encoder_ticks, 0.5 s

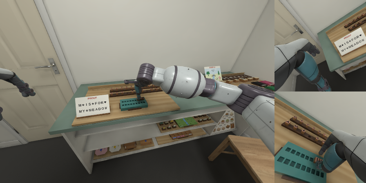R joints 114 49 -74 114 46 -85 71, 799 -180 880, 9 -1 -100, 98 -16 9, 12, tips 21 35 153, 23 81 155, 9 54 83. L joints 103 69 -36 126 73 -97 47, 636 333 1045, 0 0 -100, -100 0 0, 119, tips 22 14 152, 30 -130 154, 6 -130 154. Torso joints 280. Base. Head -16 31. Camera 264 -24 1252, 82 -23 -52, -27 -96 0
3346,2609,1201,3340,2567,1083,2851,12,21,35,153,23,81,155,9,54,83,3217,2835,1635,3486,2874,947,2580,119,22,14,152,30,-130,154,6,-130,154,280,0,0,2048,1871,2404

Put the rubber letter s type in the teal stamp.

3365,2595,1210,3203,2596,1150,2749,13,21,35,153,23,81,155,9,55,88,3217,2835,1636,3486,2874,948,2580,119,22,14,152,30,-130,154,6,-130,154,280,0,0,2048,1872,2404
